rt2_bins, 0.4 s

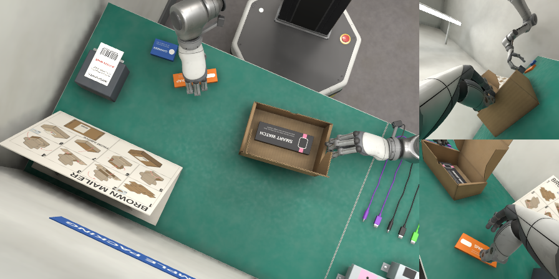R 449 -273 77, -4 -2 -100, 91 42 -4, 54, tips 13 17 134, 25 86 135, 6 87 135, -11 87 131. L 519 163 81, 40 -71 -58, -2 63 -78, 0, tips 18 -48 133, 25 -62 137, 7 -57 135, -11 -52 132. Base. Camera 788 -110 1414, -13 -5 -99, -34 94 0

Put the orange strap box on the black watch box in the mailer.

0 126 117 127 130 122 138 122 128 127 128 128 128 128 128 128 128 128 128 128 128 128 128 128 128 128 255 128 128 128 128 128 128 128 128 128 128 128 128 128 128 128
